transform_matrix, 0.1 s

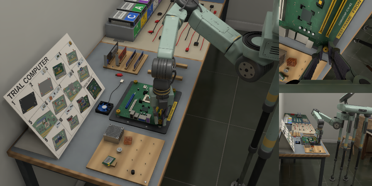R 526 236 38, 0 0 -100, -90 -44 0, 15. Base. Camera 302 1089 936, 26 -71 -65, -94 -33 -1
matrix: 0.438 -0.899 0.002 0.526 -0.899 -0.438 -0.001 0.236 0.002 -0.001 -1.000 0.038; gripper: 0.015
base: 0.000 0.000 0.000

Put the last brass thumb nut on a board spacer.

matrix: 0.437 -0.899 0.002 0.526 -0.899 -0.437 -0.001 0.237 0.002 -0.001 -1.000 0.038; gripper: 0.025
